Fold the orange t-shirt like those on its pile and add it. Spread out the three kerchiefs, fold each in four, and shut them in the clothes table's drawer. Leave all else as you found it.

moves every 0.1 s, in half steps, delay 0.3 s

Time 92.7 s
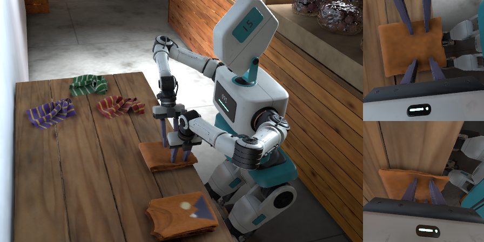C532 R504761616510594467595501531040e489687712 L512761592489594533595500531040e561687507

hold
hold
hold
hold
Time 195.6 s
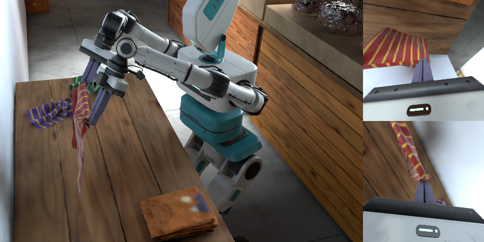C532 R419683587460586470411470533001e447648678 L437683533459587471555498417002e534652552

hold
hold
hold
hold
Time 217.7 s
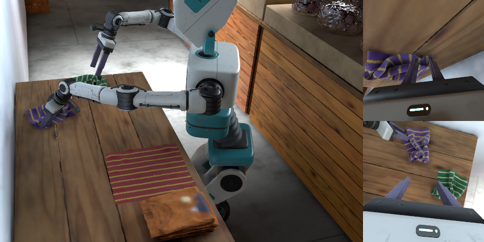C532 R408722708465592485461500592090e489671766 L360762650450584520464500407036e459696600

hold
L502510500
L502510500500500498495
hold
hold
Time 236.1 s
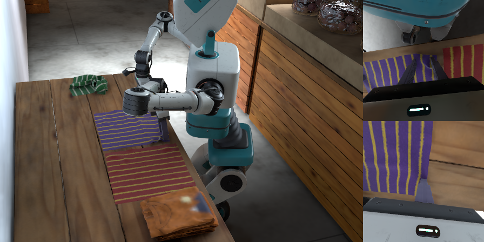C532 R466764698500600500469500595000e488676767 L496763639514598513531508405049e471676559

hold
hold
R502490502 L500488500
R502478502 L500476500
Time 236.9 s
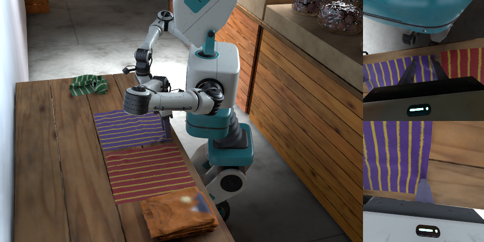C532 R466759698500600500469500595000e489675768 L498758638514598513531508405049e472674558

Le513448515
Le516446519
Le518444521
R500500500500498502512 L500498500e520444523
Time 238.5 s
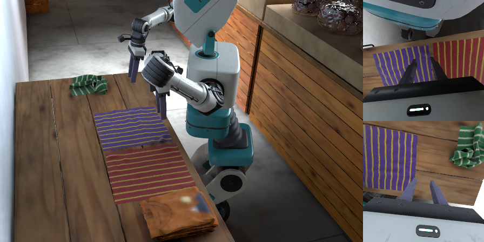C532 R451727708484599495468500595046e502665775 L491731633508600504531501405046e489646557

hold
hold
R500500500
hold
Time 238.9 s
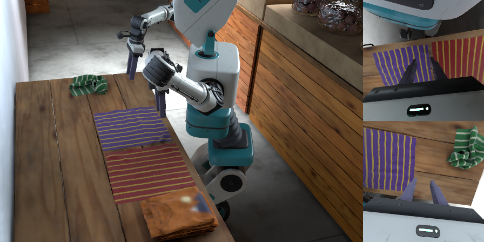C532 R450727709484599495468500595046e501665775 L491731632508600503531500405046e489645558

hold
L500502500
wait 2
R455502514498510504500
R410504527498518506500
R396508530500522506500
R402510530501522508500e470502474
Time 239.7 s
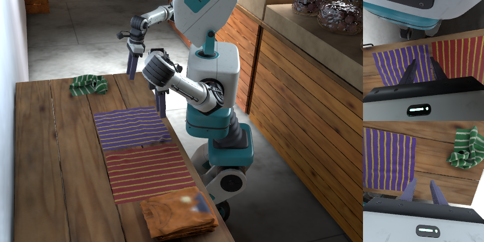C532 R449727709484599495469500595046e501665775 L491731632508600503531500405046e489645558

R406512530501522510500e472504476
R410514529501522510500e470506474
R414516527501522508500e470508472
R418518525501522508500e470514472
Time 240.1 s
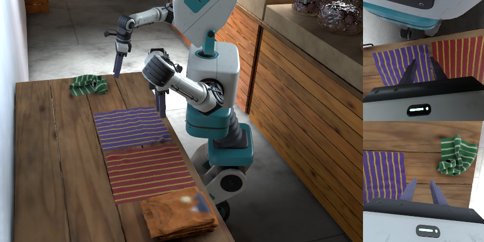C532 R427729715479598498485499599046e494667769 L491731632508600503531500405046e489645558

R424520522499522508500e472514472
R427522522499522510500e474512472
R433524521501522510500
R437526521501520508500
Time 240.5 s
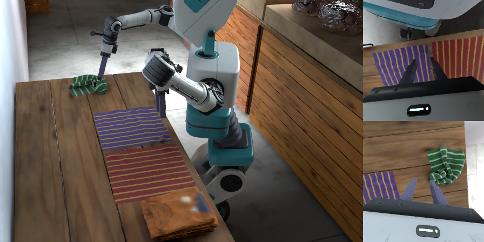C532 R411732720474597501499499600046e489669764 L491731632508600503531500405046e489645558

R441526519501520508500
R447526518501520508500
R455528516500516506500
R459532513500512504500
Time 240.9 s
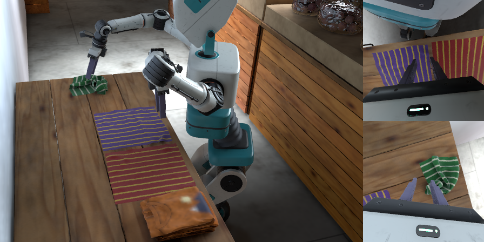C532 R395738725469595506517500598046e481673756 L491731632508600503531500405046e489645558

R463538511500508502500
R467542511500506502500
R471546510500506502500
R475544508500506502500
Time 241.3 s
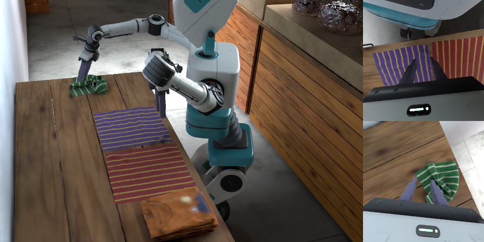C532 R386743728467594509528500596046e477677751 L491731632508600503531500405046e489645558

R486528505
hold
R500500500
hold
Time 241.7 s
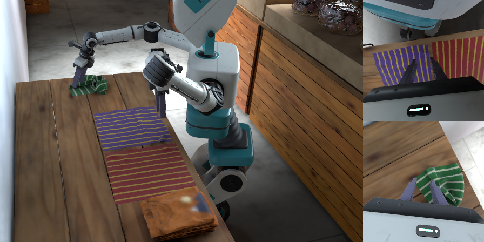C532 R379754730467594510533501595046e473684744 L491731632508600503531500405046e489646558

R500502500
R500510502
R500520504502500498500
R498526504
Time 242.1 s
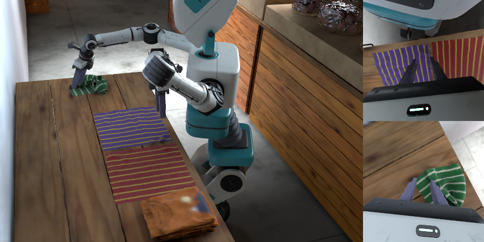C532 R379754730467594511532501595046e473684744 L491731632508600503531500405046e489646558

R498524502
R498522504
R500522504
R500516502
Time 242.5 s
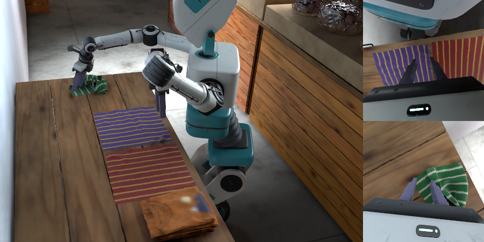C532 R379759731468594511533500595046e473687743 L491731632508600503531500405046e489646558

hold
hold
hold
hold
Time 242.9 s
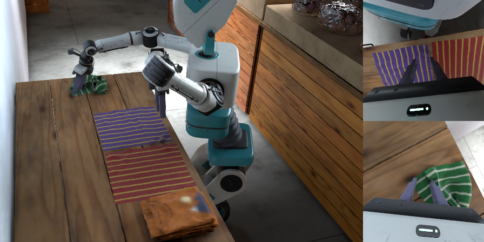C532 R379762731468594511533500595046e472689743 L491731632508600503531500405046e489646558

hold
R500502500
R500504500
R500508500
R500508500
R500510500
R500510500500500498490
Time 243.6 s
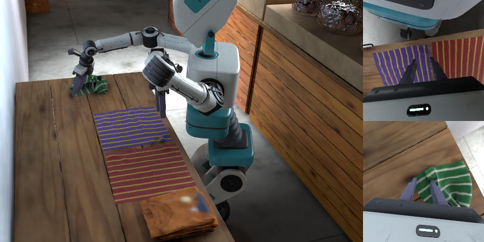C532 R379763731468594511533500595046e472689743 L491731632508600503531501405046e489646558

R500510500500500498490
R500512500500500500490
hold
R502510502
hold
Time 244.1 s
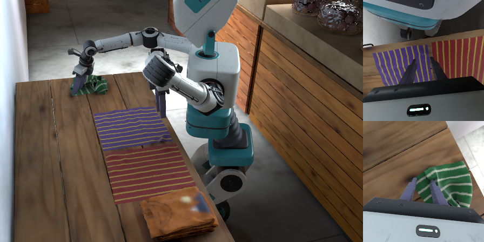C532 R379763731468594511532500595046e472689743 L491731632508600503531501405046e489646558

R502512502502500498494
hold
R502510500500500498491
hold
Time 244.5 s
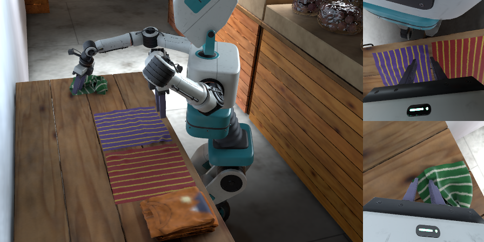C532 R379763731467594511533500595030e472689743 L491731632508600503531500405046e489646558

R502512500
hold
R502512500500498498493
hold
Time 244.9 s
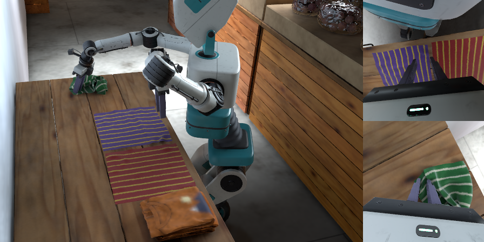C532 R379763731467594511533500595021e472689743 L491731632508600503531500405046e489646558

R502512500502500498494
hold
R500510500500500498495
hold
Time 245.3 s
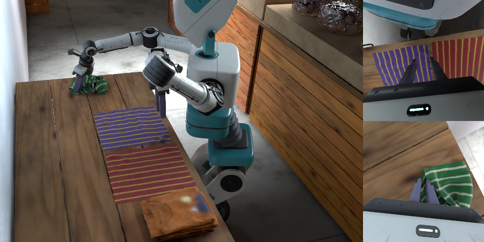C532 R379763731467594511532500595007e472689743 L491731632508600503531501405046e489646558

R500510498
hold
hold
hold
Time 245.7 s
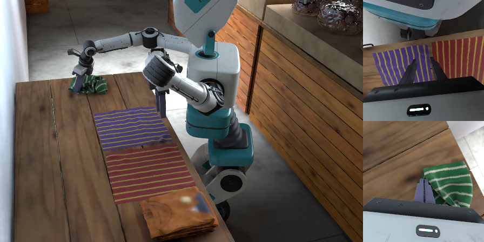C532 R378763731468594511532500595002e472689742 L491731632508600503531501405046e489646558

R502510498500500500500
hold
hold
R504484496500498500500
R505456492500496502500
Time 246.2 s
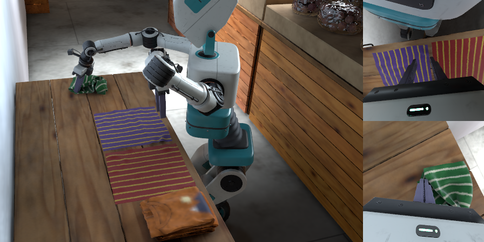C532 R378763731467594511532500595002e472689742 L491731632508600503531501405046e489646558

R503436492502496502500
R505434492502494502500
R503432492502492504500
R504426494505490508500
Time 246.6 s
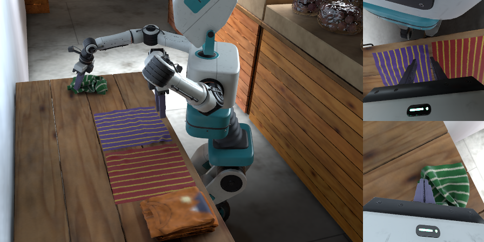C532 R379755730466593511530499595002e473685745 L491731632508600503531500405046e489646558

R508418493509486511500
R509410493513480515500
R512404495513478517500
R516402497513478517500
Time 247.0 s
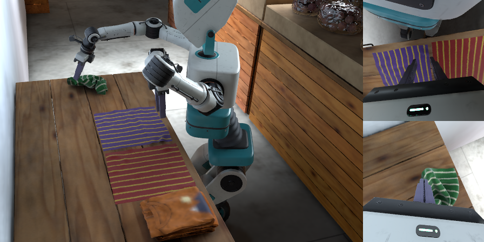C532 R380741728461591512524498597002e475678747 L491731632508600503531500405046e489646558

R516400499513478515500
R514400501513478515500e536456525
R513402507515480517500
R511404511519482517500
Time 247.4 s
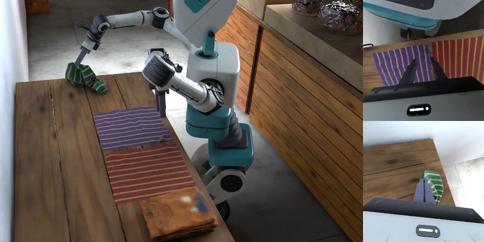C532 R383720727447584513508490599002e482668755 L491731632508600503531500405046e489646558

R511404513521482516500
R511404515521482516500
R512404519521484516500
R512404521521484514500
